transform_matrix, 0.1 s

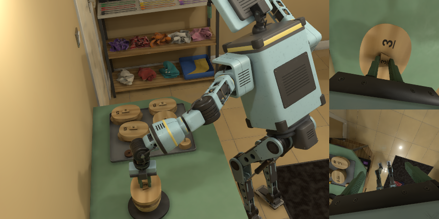R 513 -102 462, 0 0 -100, 0 -100 0, 110. L -25 831 146, 0 0 -100, -57 -82 0, 25. Base. Camera -1004 1352 1395, 66 -44 -61, -60 -79 -8
right matrix: 1.000 0.001 0.001 0.513 0.001 -1.000 0.001 -0.102 0.001 -0.001 -1.000 0.462; gripper: 0.110
left matrix: 0.821 -0.571 -0.001 -0.025 -0.571 -0.821 -0.001 0.831 0.000 0.001 -1.000 0.146; gripper: 0.025
base: 0.000 0.000 0.000

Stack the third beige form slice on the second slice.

left matrix: 0.816 -0.579 -0.001 -0.024 -0.579 -0.816 -0.001 0.831 0.000 0.001 -1.000 0.141; gripper: 0.000
